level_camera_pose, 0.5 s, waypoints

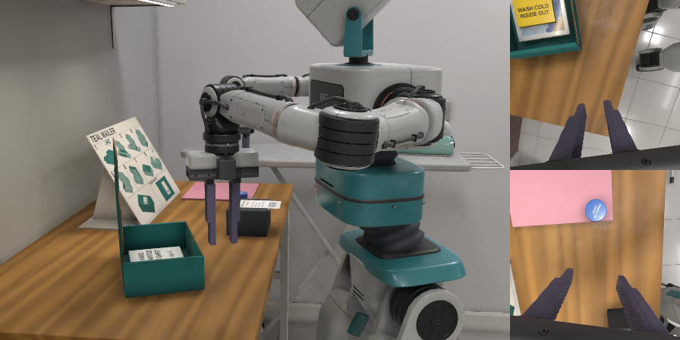R -72 394 1792, -1 100 -1, 95 0 -33, 72. L -62 366 1080, -1 100 1, 96 1 26, 30. Base. Camera 519, 0 21 98, 100 0 0
R482598698499600499595500467072 L484592520499600501596501526030 B500500500

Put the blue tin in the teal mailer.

R489605724500600500573500431072 L484592520499600500596501526030
